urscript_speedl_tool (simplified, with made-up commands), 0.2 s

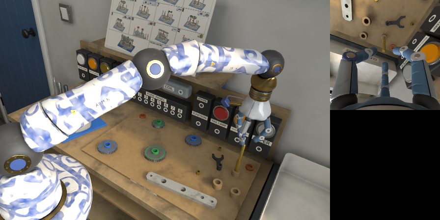R 295 504 641, 0 100 0, 64 0 77, 42, tips 0 -29 146, 25 15 147, -25 14 146. Base. Camera 685, 4 55 84, 100 -7 0

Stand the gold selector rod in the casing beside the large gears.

speedl(in_tool([-0.005, -0.008, 0.044, 0.00, 0.00, 0.00]), a=5)
rq_move(203)
set_thumb([0.000, 0.038, 0.001])
set_index([-0.038, -0.023, 0.000])
set_middle([0.033, -0.019, -0.003])
set_base([0.000, 0.000, 0.00])
